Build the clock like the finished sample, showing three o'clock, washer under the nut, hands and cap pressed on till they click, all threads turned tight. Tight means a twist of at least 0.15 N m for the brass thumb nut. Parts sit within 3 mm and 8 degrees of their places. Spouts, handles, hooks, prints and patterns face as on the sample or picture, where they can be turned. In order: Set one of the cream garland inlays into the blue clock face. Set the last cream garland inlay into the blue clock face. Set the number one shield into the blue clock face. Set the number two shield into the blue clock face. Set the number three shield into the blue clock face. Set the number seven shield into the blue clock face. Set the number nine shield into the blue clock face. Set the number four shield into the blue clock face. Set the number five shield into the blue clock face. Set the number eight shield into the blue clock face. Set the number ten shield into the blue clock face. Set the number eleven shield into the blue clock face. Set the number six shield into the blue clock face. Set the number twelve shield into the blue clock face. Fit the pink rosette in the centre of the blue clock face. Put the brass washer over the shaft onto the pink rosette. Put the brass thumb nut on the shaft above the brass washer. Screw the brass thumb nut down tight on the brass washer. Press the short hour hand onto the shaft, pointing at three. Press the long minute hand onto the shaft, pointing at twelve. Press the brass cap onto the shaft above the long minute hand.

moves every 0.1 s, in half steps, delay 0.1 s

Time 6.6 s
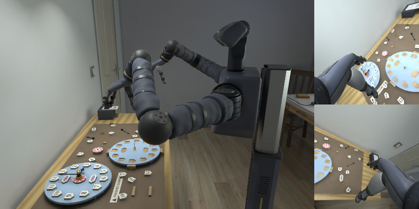C518 R495568564500600500406500535096t515488623i521606624m504606625r487607622l472604602e563547618 L462574467500600500594500465096t515512623i521394624m504394625r488393622l472396602e497564388

hold
R500496500 L500496500
R500486500e500486500 L500486500e500486500
R500472500e500470500 L500472500e500470500
R502458500e500458500 L502458500e500458500
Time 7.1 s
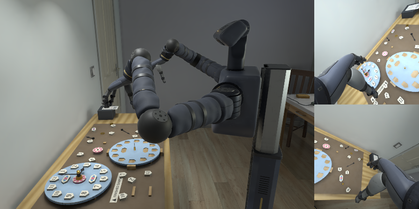C518 R494567564500600500406500535096t515488623i521606624m504606625r487607622l472604602e563546618 L462573467500600500594500465096t515512623i521394624m504394625r488393622l472396602e497563388

R502450500e500454500 L502450500e498454502
R500444500e498450498 L500444500e497452504
R500450500e498454498 L500450500e500454502
R500458500e500458500 L500458500e500458500
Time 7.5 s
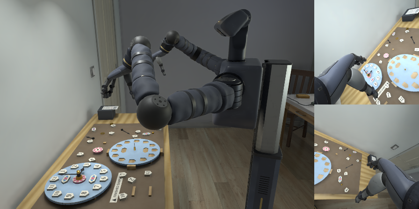C518 R494555564500600500406500535096t515488623i521606624m504606625r487607622l472604602e563536617 L462561466500600500594500465096t515512623i521394624m504394625r488393622l472396602e497553388

R500460500e500460500 L500460500e500460500
R500460500e500460500 L500460500e500460500
R500462500e500460500 L502462500e500460500
R500460500e500458500 L500460500e500460498
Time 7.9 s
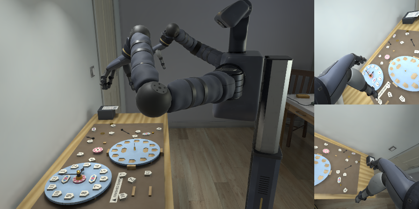C518 R494546564500600500406500535096t515488623i521606624m504606625r487607622l472604602e563527617 L462552466500600500594500465096t515512623i521394624m504394625r488393622l472396602e497544388

R502456500e500458500 L500456500e500456500
R502456500e500458500 L500456500e500458500
R500464500e500460500 L502462500e502460498
R500474500e502466502 L500474500e505464495
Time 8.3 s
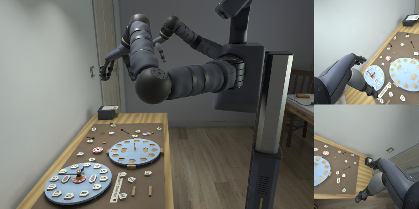C518 R495537564500600500406500535096t515488623i521606624m504606625r487607622l472604602e563518617 L462543466500600500594500465096t515512623i521394624m504394625r488393622l472396602e497535388

L500488500
hold
R500500500
hold
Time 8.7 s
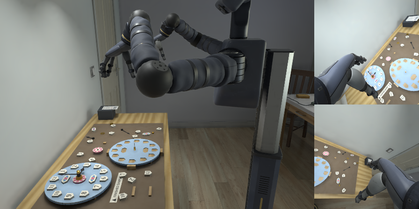C518 R495535564500600500406500535096t515488623i521606624m504606625r487607622l472604602e563513618 L462541467500600500594500465096t515512623i521394624m504394625r487393622l472396602e497530388

hold
hold
B500500502
B500500507
B500500513
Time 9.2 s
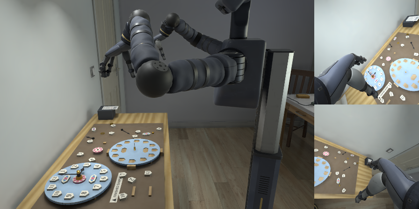C518 R494535563500600500406500535096t515488623i521606624m504606625r487607622l472604602e563513618 L462541466500600500594500465096t515512623i521394624m504394625r488393622l472396602e497530388

B500500520
B500500525
L501500496 B500500531
R498500498 B500500536
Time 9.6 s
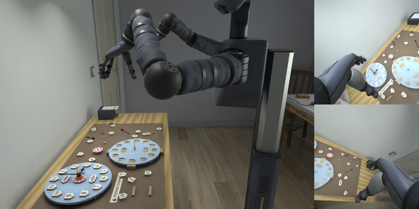C518 R491535558500600500405500530096t515488623i521606624m504606625r487607622l472604602e556513616 L463541459500600500595500470096t515512623i521394624m504394625r488393622l472396602e503530382

B500500541
B500500546
R500498498 B500500551
B500500556
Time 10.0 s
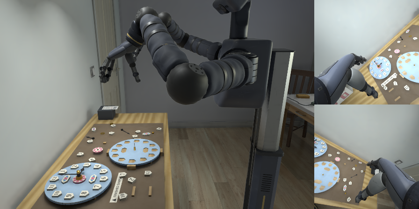C518 R481535542500600500401500516096t515488623i521606624m504606625r487607622l472604602e540513610 L468541441500600500599500484096t515512623i521394624m504394625r488393622l472396602e516530372

B500500560
B500500564
L502498498 B500500568
B500500571
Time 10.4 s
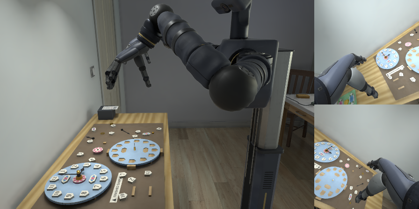C518 R473535520500600500400500498096t515488623i521606624m504606625r487607622l472604602e519513597 L479541418500600500600500502096t515512623i521394624m504394625r488393622l472396602e538530359

B500500574
R502500498 L500500498 B500500577
B500500580
B500500582
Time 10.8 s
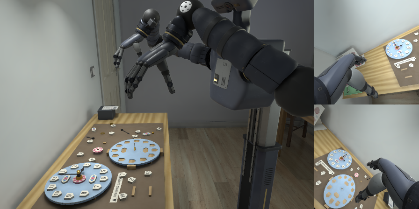C518 R469535491500600500403500475096t515488623i521606624m504606625r487607622l472604602e497513578 L498541393500600500597500524096t515512623i521394624m504394625r487393622l472396602e568530350

B500500584
B500500586
B500500586
B500500586
